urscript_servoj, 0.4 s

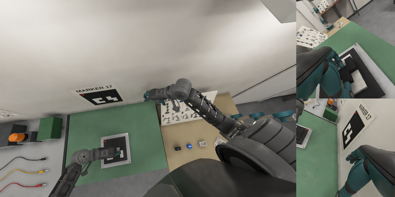R joints -16 28 -4 139 37 -81 -13, 362 -188 227, 0 0 -100, 76 65 0, 96, tips 15 -12 123, 21 106 124, 4 106 125, -13 107 122. L joints 11 56 -55 103 86 -60 -91, 272 211 20, -3 -1 -100, 42 91 -2, 25, tips 17 -20 106, 17 -74 108, 6 -45 63, -10 -42 57. Torso joints 552. Base. Head -34 69. Camera 206 -32 841, 30 -20 -93, -56 -83 0
servoj([-0.2712, 0.4814, -0.0728, 2.4227, 0.6508, -1.4070, -0.2264]) # right
rq_move(0) # right
set_thumb([0.015, -0.012, 0.123]) # right
set_index([0.021, 0.106, 0.124]) # right
set_middle([0.004, 0.106, 0.125]) # right
set_ring([-0.013, 0.107, 0.122]) # right
servoj([0.1963, 0.9725, -0.9600, 1.7949, 1.5008, -1.0484, -1.5823]) # left
rq_move(190) # left
set_thumb([0.017, -0.020, 0.106]) # left
set_index([0.017, -0.074, 0.108]) # left
set_middle([0.006, -0.045, 0.063]) # left
set_ring([-0.010, -0.042, 0.057]) # left
set_torso([0.552])
set_base([0.000, 0.000, 0.0000])
set_head([-0.6003, 1.2007])

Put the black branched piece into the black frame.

servoj([0.1973, 0.9648, -0.9618, 1.7837, 1.4993, -1.0476, -1.5877]) # left
rq_move(230) # left
set_thumb([0.017, -0.023, 0.106]) # left
set_index([0.017, -0.069, 0.107]) # left
